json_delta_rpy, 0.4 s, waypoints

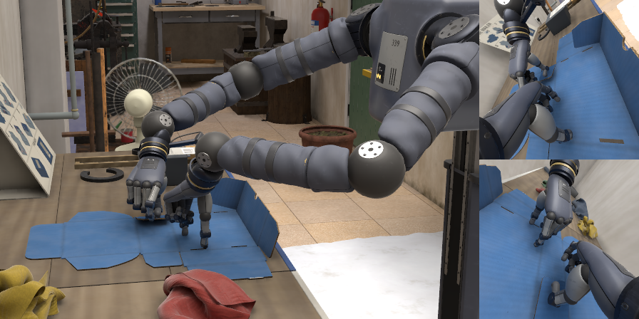R 617 -40 840, 7 18 -98, 32 93 19, 30, tips 16 15 107, 16 78 107, 6 43 74, -10 41 66, -22 39 59. L 550 56 837, 1 -1 -100, -34 94 -1, 44, tips 14 -4 124, 16 -83 125, 6 -43 73, -9 -41 64, -21 -40 58. Base. Camera 817 1547 1372, -23 -94 -24, -97 24 0

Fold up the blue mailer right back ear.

{"right": {"position": {"x": 1.1, "y": -1.3, "z": 20.6}, "rotation": {"roll": 0.0, "pitch": 0.2, "yaw": 0.0}, "grip": 0.30, "thumb": {"thumb_x": -0.1, "thumb_y": 1.0, "thumb_z": -1.0}, "index": {"index_x": 0.4, "index_y": 0.0, "index_z": 0.1}, "middle": {"middle_x": 0.0, "middle_y": 0.0, "middle_z": 0.1}, "ring": {"ring_x": 0.0, "ring_y": 0.1, "ring_z": 0.0}, "little": {"little_x": 0.2, "little_y": 0.0, "little_z": 0.1}}, "left": {"position": {"x": -1.4, "y": 2.6, "z": -18.6}, "rotation": {"roll": 1.1, "pitch": 0.9, "yaw": 0.2}, "grip": 0.51, "thumb": {"thumb_x": 1.3, "thumb_y": 1.3, "thumb_z": 0.2}, "index": {"index_x": -0.6, "index_y": -7.5, "index_z": 0.1}, "middle": {"middle_x": 0.0, "middle_y": 0.0, "middle_z": -0.8}, "ring": {"ring_x": 0.0, "ring_y": 0.0, "ring_z": 0.1}, "little": {"little_x": 0.3, "little_y": 0.0, "little_z": 0.0}}}
